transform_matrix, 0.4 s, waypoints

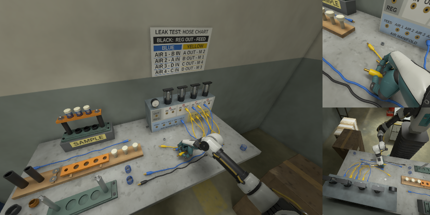R 430 -313 865, -8 44 -89, 99 15 -2, 2, tips 19 35 105, 18 59 107, 7 45 63, -10 42 56, -22 41 51. Base. Head -22 33. Camera 83 -38 1500, 77 -31 -56, -38 -93 0
matrix: -0.123 0.989 -0.080 0.430 0.886 0.146 0.439 -0.313 0.446 -0.016 -0.895 0.865; gripper: 0.002; thumb: 0.019 0.035 0.105; index: 0.018 0.059 0.107; middle: 0.007 0.045 0.063; ring: -0.010 0.042 0.056; little: -0.022 0.041 0.051
base: 0.000 0.000 0.000
head: -0.385 0.578

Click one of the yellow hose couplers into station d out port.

matrix: -0.131 0.969 -0.211 0.399 0.884 0.210 0.417 -0.393 0.448 -0.132 -0.884 0.904; gripper: 0.000; thumb: 0.021 0.056 0.092; index: 0.023 0.037 0.092; middle: 0.006 0.045 0.063; ring: -0.011 0.042 0.056; little: -0.021 0.041 0.052
